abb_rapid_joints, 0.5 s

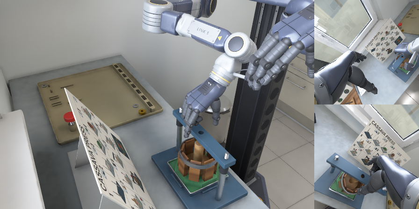R joints -23 95 -94 73 60 -96 101, 434 186 211, 0 1 -100, 99 -13 0, 61, tips 15 -3 125, 17 98 125, 5 47 95, -11 47 98, -23 50 98. L joints 71 102 -41 75 103 -104 -12, 446 374 471, 0 0 -100, -88 48 0, 96, tips 15 12 123, 21 -106 124, 4 -106 125, -13 -107 122, -28 -104 102. Torso joints 602. Base. Camera 887 595 725, -48 -65 -59, -80 59 -1
T_ROB_R: MoveAbsJ [-22.5,95.5,-93.7,72.8,60.2,-95.6,101.4], vmax, fine, tool0;
T_ROB_R: g_MoveTo 60.9;
T_ROB_R: Set_thumb [14.8,-3.0,124.9];
T_ROB_R: Set_index [16.9,98.4,125.4];
T_ROB_R: Set_middle [5.2,47.4,94.9];
T_ROB_R: Set_ring [-11.2,46.6,97.7];
T_ROB_R: Set_little [-23.5,50.3,98.2];
T_ROB_L: MoveAbsJ [71.1,102.4,-41.4,75.3,102.8,-103.9,-11.9], vmax, fine, tool0;
T_ROB_L: g_MoveTo 96.0;
T_ROB_L: Set_thumb [15.0,12.0,123.1];
T_ROB_L: Set_index [21.1,-105.7,124.2];
T_ROB_L: Set_middle [4.0,-106.2,125.3];
T_ROB_L: Set_ring [-12.5,-106.9,121.5];
T_ROB_L: Set_little [-28.1,-104.4,102.2];
Set_torso [601.8];
Set_base [0.0,0.0,0.0];

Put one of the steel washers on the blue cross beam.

T_ROB_R: g_MoveTo 71.4;
T_ROB_R: Set_thumb [15.6,-12.5,122.6];
T_ROB_R: Set_index [15.4,105.2,123.9];
T_ROB_R: Set_middle [6.0,43.3,74.6];
T_ROB_R: Set_ring [-10.0,39.3,68.4];
T_ROB_R: Set_little [-21.1,39.1,60.5];
Set_base [0.1,0.1,0.0];
